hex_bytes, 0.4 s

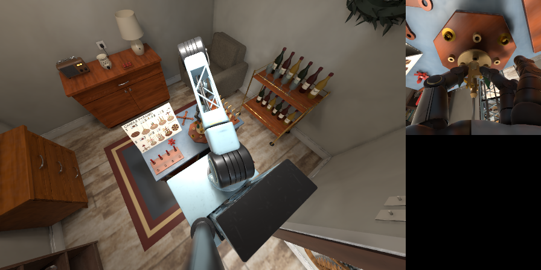R -7 1025 724, -4 94 -34, 99 0 -12, 19, tips 0 -20 175, 30 95 176, 0 22 177, -30 103 173. Camera 1150, 0 87 49, 100 0 0

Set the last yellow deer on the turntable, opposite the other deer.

80483483980C7F2851F91800800800800800800800800800800800800
